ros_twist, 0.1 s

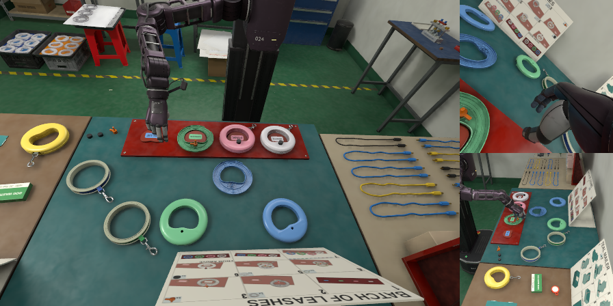R 546 -387 107, 0 0 -100, 100 -1 0, 34, tips 12 16 105, 20 62 105, 6 62 105, -8 34 55, -18 33 50. Base. Camera 1063 -255 648, -63 11 -77, 6 99 10

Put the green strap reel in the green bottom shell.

twist: {linear: {x: -0.008, y: 0.003, z: 0.006}, angular: {x: 0.00, y: 0.00, z: 0.00}}
gripper: {position: 0.034}
thumb: {thumb_x: 0.000, thumb_y: 0.000, thumb_z: 0.000}
index: {index_x: 0.000, index_y: 0.000, index_z: 0.000}
middle: {middle_x: 0.000, middle_y: 0.000, middle_z: 0.000}
ring: {ring_x: 0.000, ring_y: 0.000, ring_z: 0.000}
little: {little_x: 0.000, little_y: 0.000, little_z: 0.000}
cmd_vel: {linear: {x: 0.019, y: -0.004}, angular: {z: 0.00}}
